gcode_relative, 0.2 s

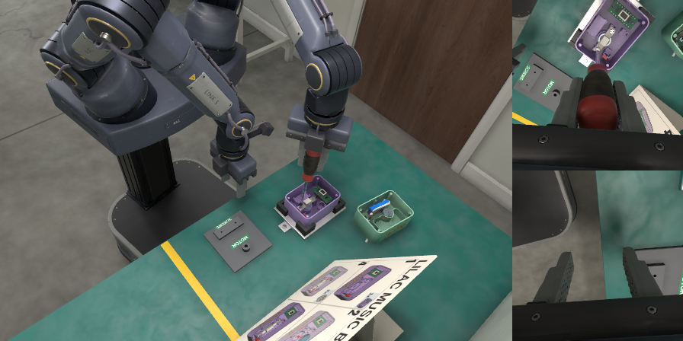R 371 -86 850, 0 0 -100, 99 -17 0, 50. L 528 -23 1007, 0 -1 -100, 92 38 -1, 29. Base. Camera 769 -506 1624, -39 49 -78, 75 66 4

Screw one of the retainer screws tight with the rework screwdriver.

T2 G91 G1 X-0.5 Y-1.0 Z0.1 A0.4 B0.3 C23.2 S0.2
